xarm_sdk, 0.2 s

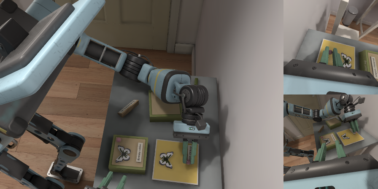R 478 -156 165, 4 91 -42, 100 -1 7, 30. L 656 14 58, 17 -72 -67, -97 -23 0, 14. Base. Camera 644 -456 1027, -18 56 -81, 95 31 0
right.set_servo_cartesian([478.3, -156.0, 165.4, 170.3, -64.8, 98.3])
right.set_gripper_position(233)
left.set_servo_cartesian([656.2, 14.4, 57.6, -179.8, -47.6, -77.0])
left.set_gripper_position(107)
base.move(0.0, 0.0, 0.0)

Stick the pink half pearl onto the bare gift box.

right.set_servo_cartesian([478.3, -155.7, 165.5, 170.3, -64.8, 98.3])
left.set_servo_cartesian([634.7, 63.1, 64.6, -179.8, -47.6, -80.5])
left.set_gripper_position(68)
base.move(0.1, -0.1, 0.0)
